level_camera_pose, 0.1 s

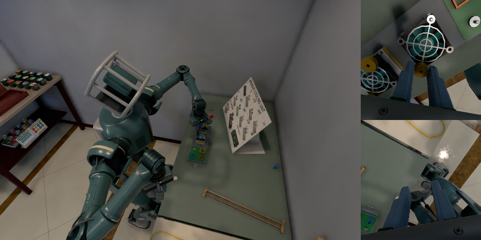R -101 737 360, -1 100 0, -89 -1 -45, 31. L 93 909 852, 0 100 0, -88 0 -47, 20. Base. Camera 1011, -2 69 72, 100 2 0
R475684340499600500411499455031 L523727463500600500412500453020 B500500500

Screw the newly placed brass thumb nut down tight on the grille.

L523727463500600500443500418035
